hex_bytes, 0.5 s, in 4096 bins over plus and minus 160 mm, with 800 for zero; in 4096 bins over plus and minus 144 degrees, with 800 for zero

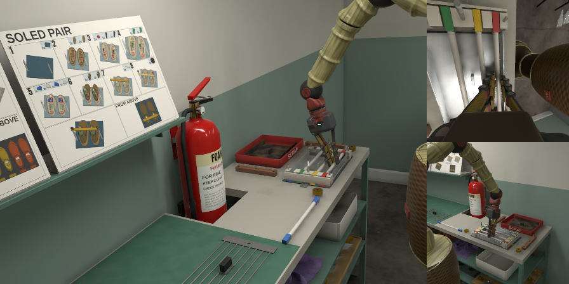R 397 601 1448, 25 96 -15, 81 -29 -51, 11. Base. Camera 645, -3 32 95, 100 9 0

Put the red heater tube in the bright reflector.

8008017F9800800800CD5800800800
